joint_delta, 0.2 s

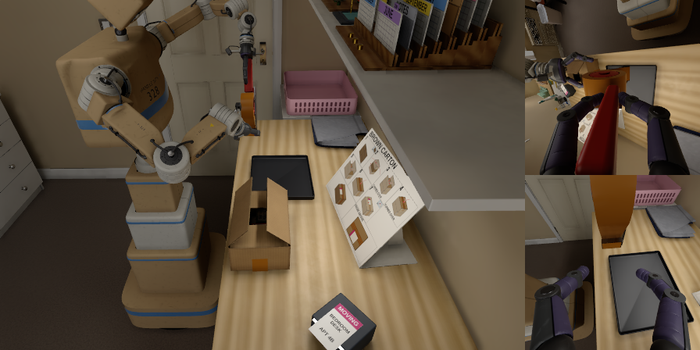R joints 56 36 -54 105 -61 -2 152, 410 -48 243, 14 78 -61, 98 -17 0, 71, tips 0 -44 146, 0 44 146. L joints 116 40 -102 96 -58 38 67, 415 144 372, -3 -57 -82, 6 82 -57, 15, tips 0 15 145, 0 -17 146. Torso joints 589. Base. Camera 490 -1165 872, -1 80 -60, 100 0 -2

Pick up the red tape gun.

R500500500500500499500499t500501500i500500500 L511481536537488468594485t500475487i500538477 B500500500
